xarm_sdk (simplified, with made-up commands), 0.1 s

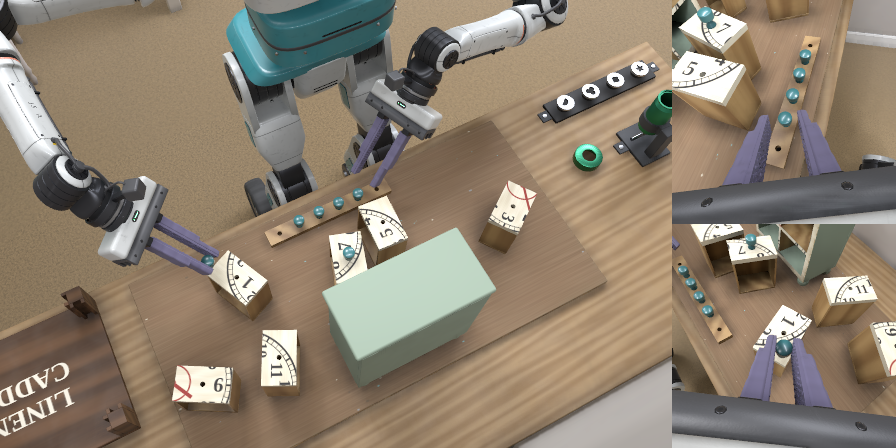R 443 -398 163, 43 51 -74, 76 -65 -1, 20. L 377 -64 84, 28 -63 -72, -92 -40 0, 35. Base. Camera 888 -368 1147, -38 18 -91, 44 90 -1
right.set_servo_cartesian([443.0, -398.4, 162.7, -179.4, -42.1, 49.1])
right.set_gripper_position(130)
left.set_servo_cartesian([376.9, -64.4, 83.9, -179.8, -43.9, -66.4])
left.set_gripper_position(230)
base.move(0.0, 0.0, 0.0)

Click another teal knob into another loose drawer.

right.set_servo_cartesian([443.5, -398.8, 162.2, -179.5, -42.2, 49.1])
right.set_gripper_position(0)
left.set_servo_cartesian([376.3, -64.2, 82.8, -179.9, -43.6, -66.4])
base.move(-0.3, 0.0, 0.0)
